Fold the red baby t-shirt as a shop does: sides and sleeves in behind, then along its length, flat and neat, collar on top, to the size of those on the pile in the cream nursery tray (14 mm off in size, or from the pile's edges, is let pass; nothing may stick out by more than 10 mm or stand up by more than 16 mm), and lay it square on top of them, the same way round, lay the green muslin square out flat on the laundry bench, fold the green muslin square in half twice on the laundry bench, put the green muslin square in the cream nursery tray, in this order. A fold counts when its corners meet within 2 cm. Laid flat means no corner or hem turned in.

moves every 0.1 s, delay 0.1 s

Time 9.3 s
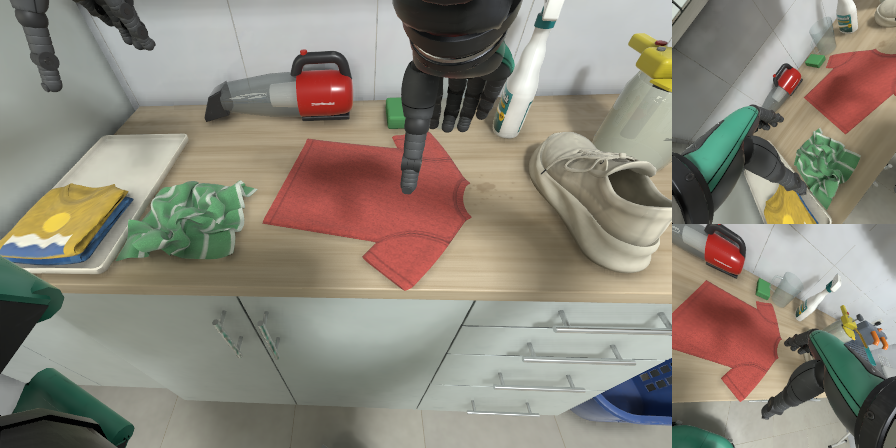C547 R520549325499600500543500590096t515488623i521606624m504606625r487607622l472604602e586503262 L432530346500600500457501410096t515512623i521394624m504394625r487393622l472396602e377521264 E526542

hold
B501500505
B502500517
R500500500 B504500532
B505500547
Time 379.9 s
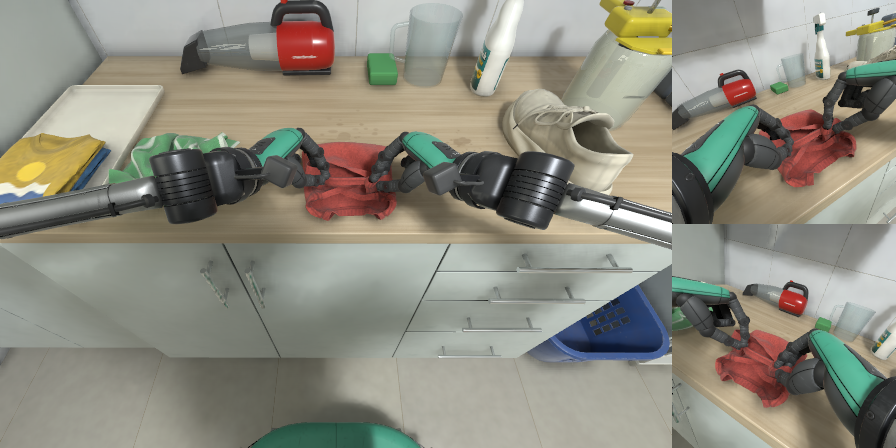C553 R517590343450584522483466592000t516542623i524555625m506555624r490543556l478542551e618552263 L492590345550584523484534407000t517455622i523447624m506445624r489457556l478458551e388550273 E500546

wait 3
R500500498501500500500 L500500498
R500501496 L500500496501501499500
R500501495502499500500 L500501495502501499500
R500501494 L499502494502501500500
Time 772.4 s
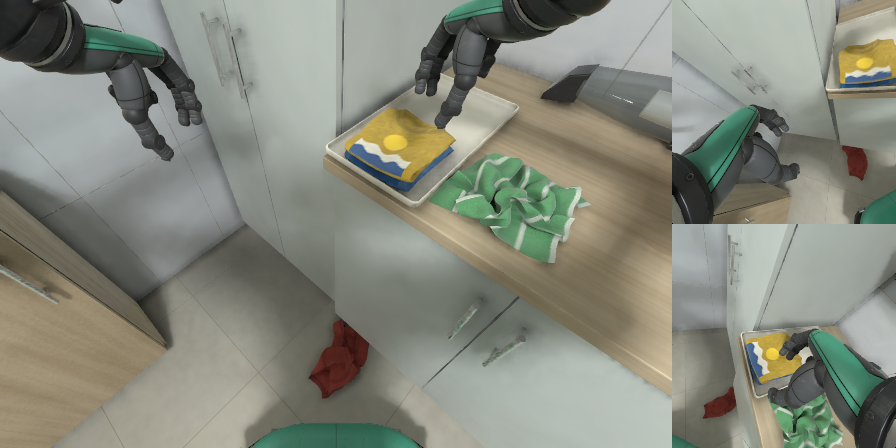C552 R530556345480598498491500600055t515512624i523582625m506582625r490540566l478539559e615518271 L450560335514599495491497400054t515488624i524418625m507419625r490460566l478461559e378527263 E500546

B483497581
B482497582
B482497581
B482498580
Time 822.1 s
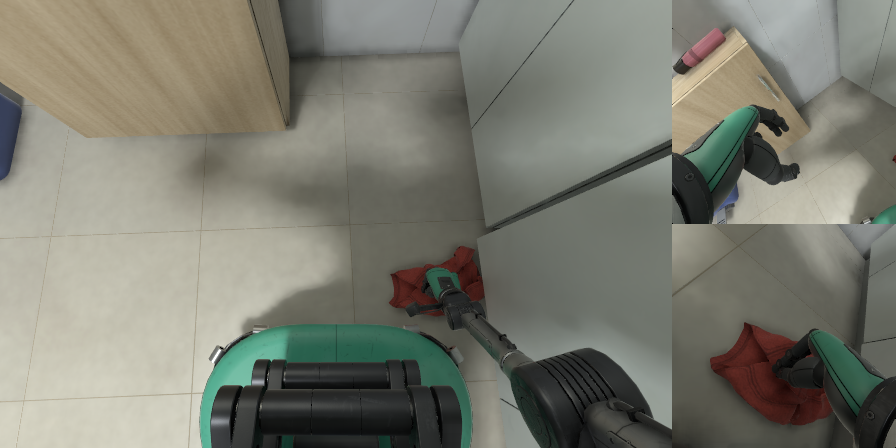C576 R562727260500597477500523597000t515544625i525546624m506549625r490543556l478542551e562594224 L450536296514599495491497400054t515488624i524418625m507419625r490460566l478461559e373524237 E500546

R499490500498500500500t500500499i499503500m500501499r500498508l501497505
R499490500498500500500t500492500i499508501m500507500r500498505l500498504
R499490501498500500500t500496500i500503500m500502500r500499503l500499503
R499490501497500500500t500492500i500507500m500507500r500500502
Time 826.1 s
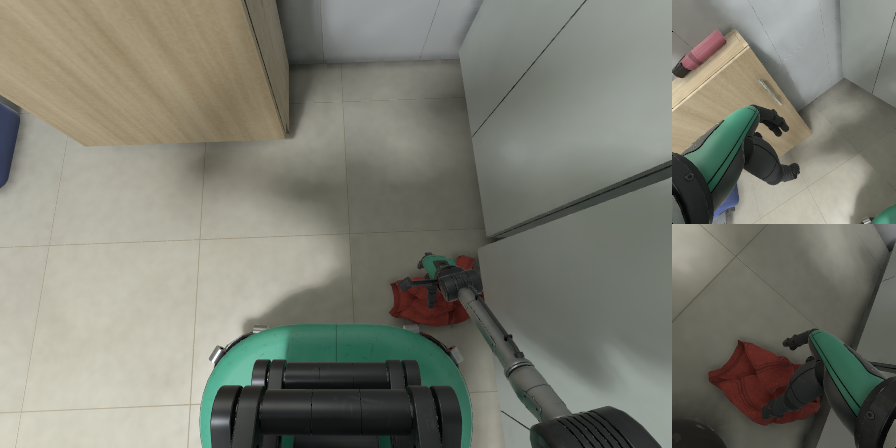C576 R559715263505591458501542591096t515488623i524604625m507606625r490540566l479539560e565593212 L450536296514599495491497400054t515488624i524418625m507419625r490460566l478461559e373524238 E500546

R500500500
hold
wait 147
R499506499
R499511499
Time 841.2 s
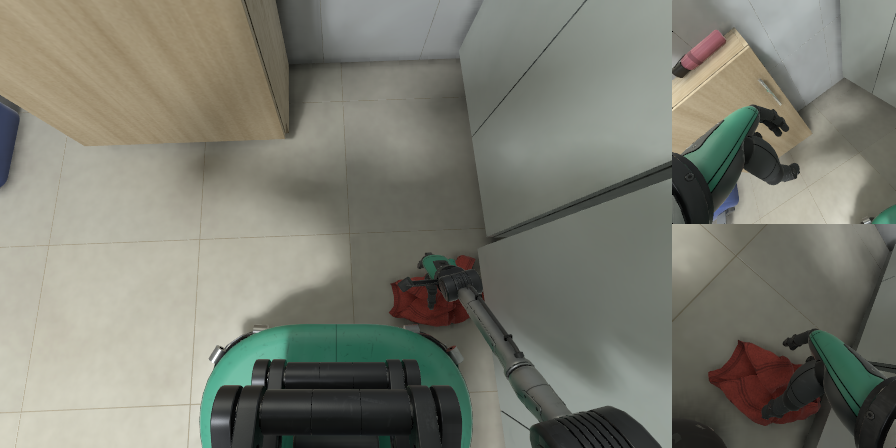C576 R559715263505591458501542591096t515488623i524604625m507606625r490540566l479539560e565593211 L450536296514599495491497400054t515488624i524418625m507419625r490460566l478461559e373524237 E500546

R498512499
R498511499
R499510499
R500509499
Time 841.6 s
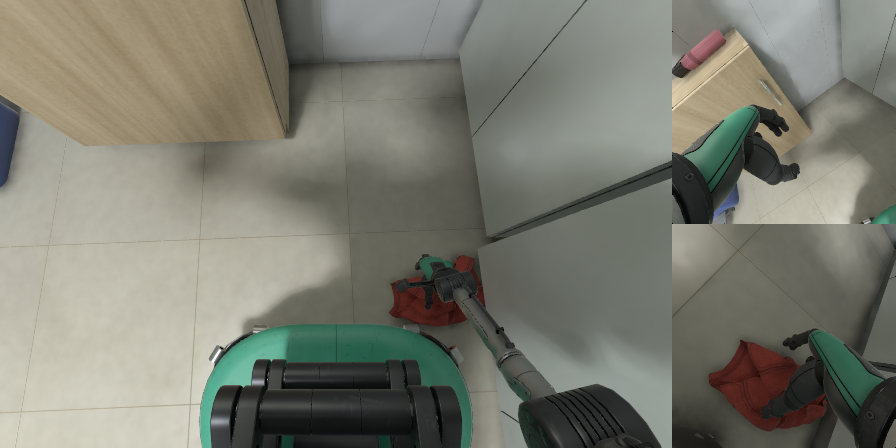C576 R558720262505591458501542591096t515488623i524604625m507606625r490540566l479539560e563594218 L450536296514599495491497400054t515488624i524418625m507419625r490460566l478461559e373524237 E500546

R499508498
R500507498
R501506499
R500506499
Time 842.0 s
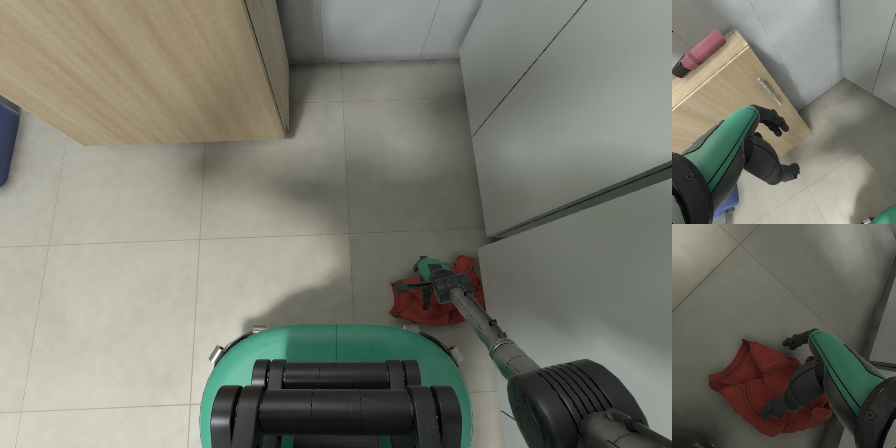C576 R558724262505591458501542591096t515488623i524604625m507606625r490540566l479539560e561594224 L450536296514599495491497400054t515488624i524418625m507419625r490460566l478461559e373524237 E500546

R500505498
R500503497
R500502496
R500502495
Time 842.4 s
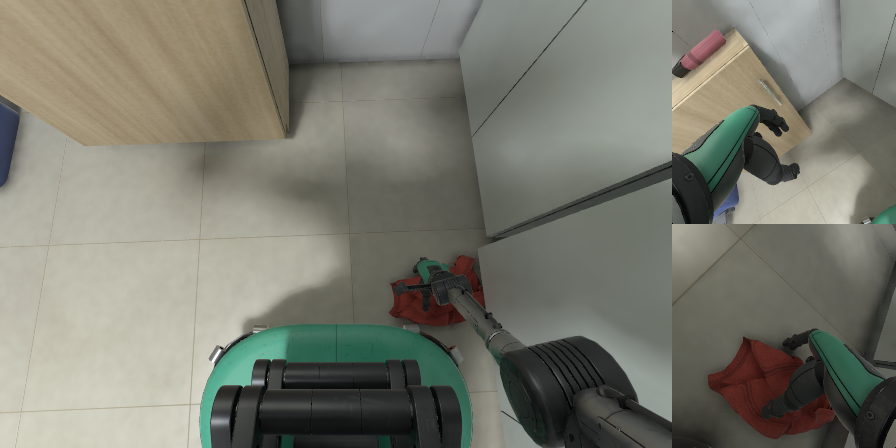C576 R558726261505591458501542591096t515488623i524604625m507606625r490540566l479539560e559594229 L450536296514599495491497400054t515488624i524418625m507419625r490460566l478461559e373524237 E500546

R501502494
R501502494
R500501493
R500501493
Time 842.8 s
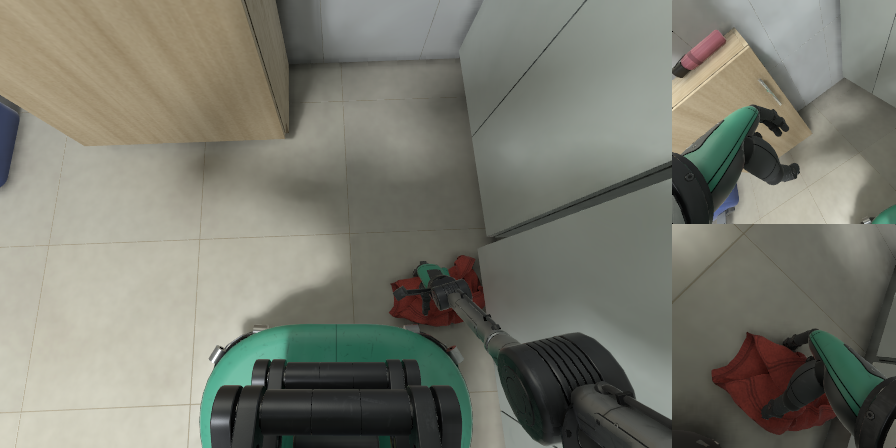C576 R558728258505591458501542591096t515488623i524604625m507606625r490540566l479539560e558594230 L450536296514599495491497400054t515488624i524418625m507419625r490460566l478461559e373524237 E500546

R501501492
R500501493
R501501493
R500500493
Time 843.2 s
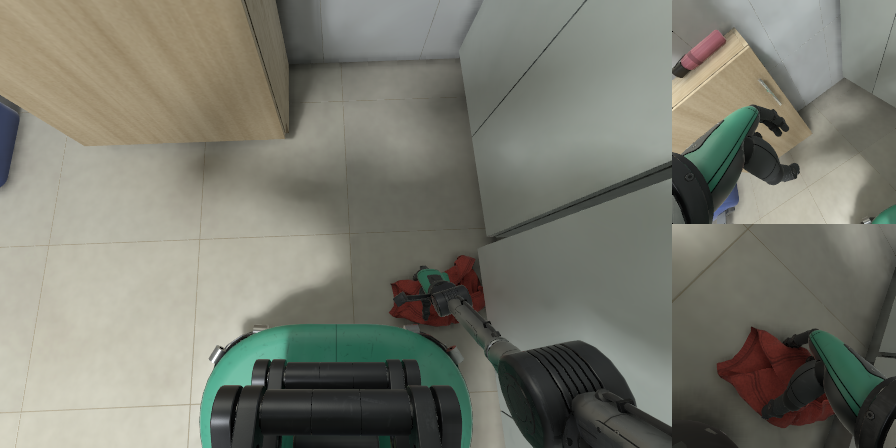C576 R558728255505591458501542591096t515488623i524604625m507606625r490540566l479539560e559594228 L450536296514599495491497400054t515488624i524418625m507419625r490460566l478461559e373524237 E500546

R500500492
R500500492
R501500494
R501501493t500501501i500501500m500499500
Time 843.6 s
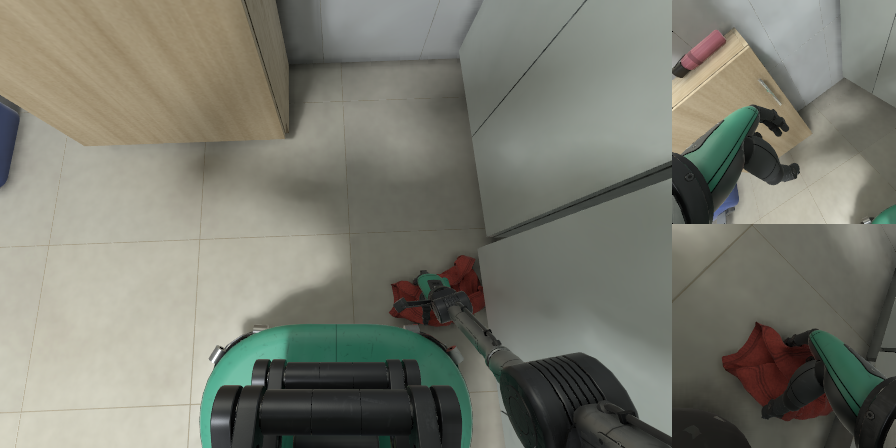C576 R558728252505591458501542591096t515488623i524604625m507606625r490540566l479539560e559594225 L450536296514599495491497400054t515488624i524418625m507419625r490460566l478461559e373524237 E500546

R500501493
R500500493t500502501i500499500m500498500
R500500494i500499500
R501500494t500503501i500498501m500497500
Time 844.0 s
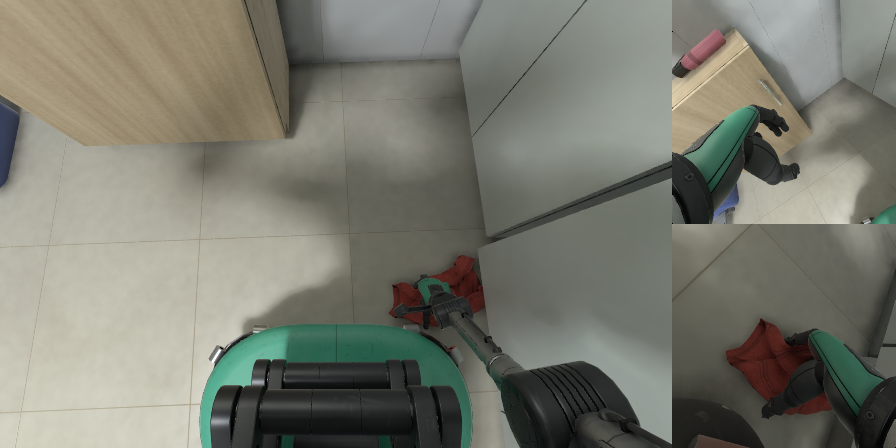C576 R559729249505591458501542591096t515489623i524605625m507605625r490540566l479539560e559594222 L450536296514599495491497400054t515488624i524418625m507419625r490460566l478461559e373524237 E500546

R500500495
R500501495
hold
R500500499
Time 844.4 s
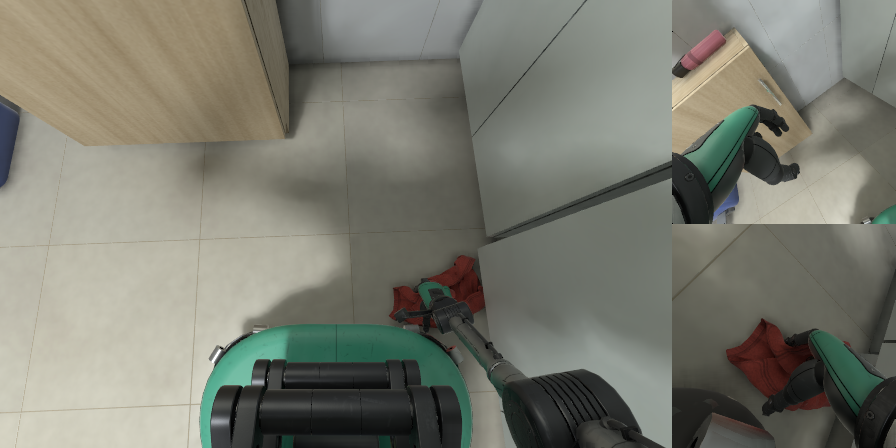C576 R559729247505591458501542591096t515492624i524603625m507603625r490540566l479539560e559594221 L450536296514599495491497400054t515488624i524418625m507419625r490460566l478461559e373524237 E500546

Ri500499500
hold
hold
hold
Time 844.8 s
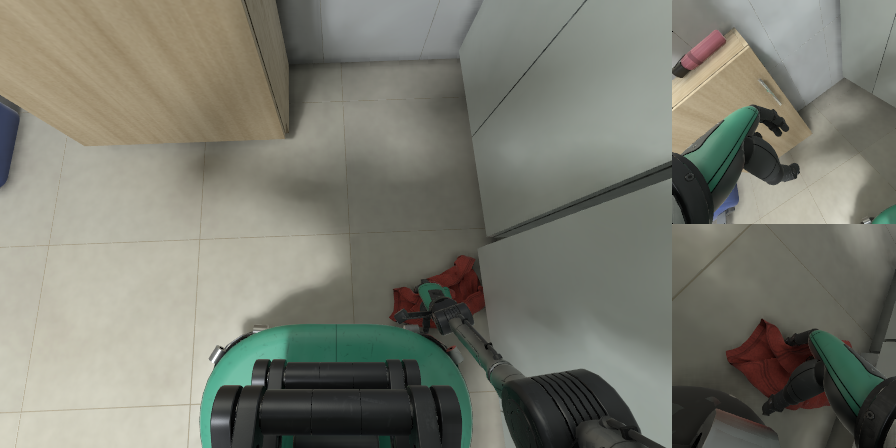C576 R559729246505591458501542591095t515492624i524602625m507603625r490540566l479539560e559594221 L450536296514599495491497400054t515488624i524418625m507419625r490460566l478461559e373524237 E500546

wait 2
Rt500502500i500497500m500497500
Rt500504501i500497501l500500499
Rt500512503i500493502m500493501r500500498l500501498
Rt500503500i500498500m500498500r499500500l500500499
Rt500509501i500495500m500495500r500500498l501500498
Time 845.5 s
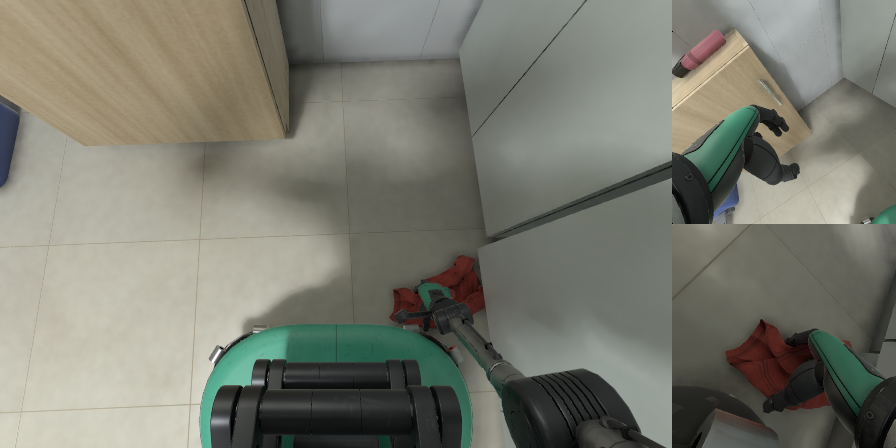C576 R559729246505591458501542591088t515496625i524599626m507599625r490540566l478539559e559594221 L450536296514599495491497400054t515488624i524418625m507419625r490460566l478461559e373524237 E500546

Rt500497498i500500499m500498500r500500501l500500501
Rt500501500m500496500
Rt500510501i500495501m500492500r500500499l500500499
Rt500501499i500497500m500498500r500500501l500500501
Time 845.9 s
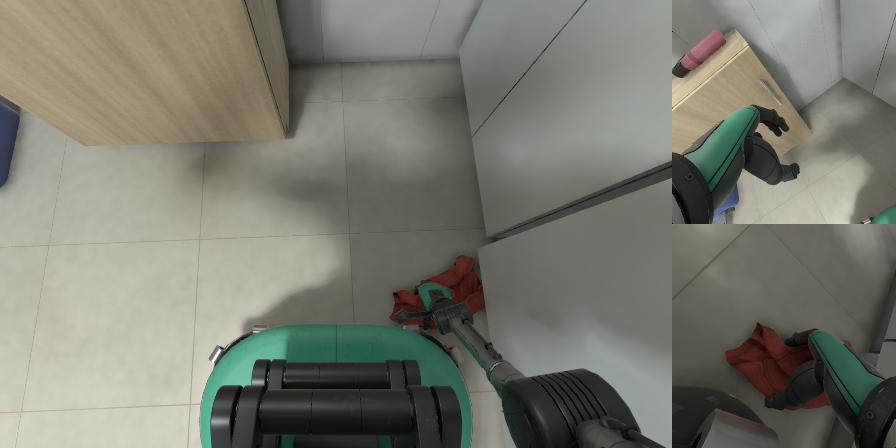C576 R559729246505591458501542591080t515500625i524596626m507595625r490540565l478539559e559594221 L450536296514599495491497400054t515488624i524418625m507419625r490460566l478461559e373524237 E500546

Rm500499500
Ri500500499
Rt500502500m500493500r500500499l501500500
Rt500502500m500497500r499500500
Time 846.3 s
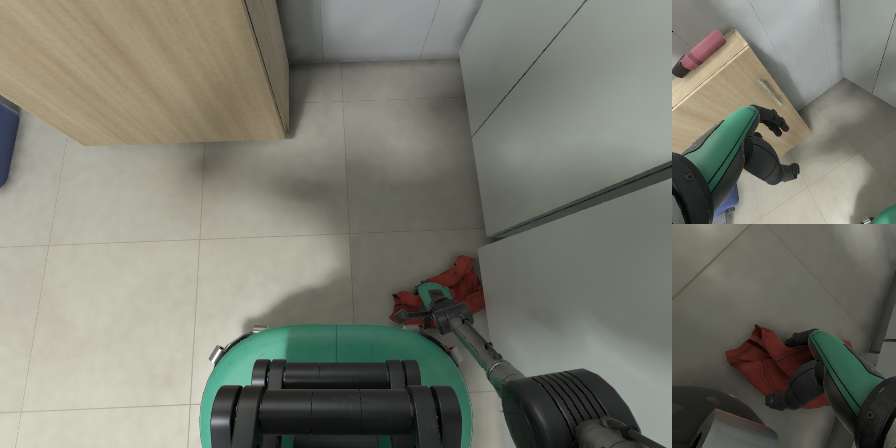C576 R559729246505591458501542591075t515502624i524593626m507592625r490540566l478539560e559594221 L450536296514599495491497400054t515488624i524418625m507419625r490460566l478461559e373524237 E500546

Rm499500500r499500500
R500500500t500508500i500496500m500499500r500500499l500500499
Rt500501500i500498500m500501500r501500500l500500501
Rt500504500i500498500m500497500l501500500
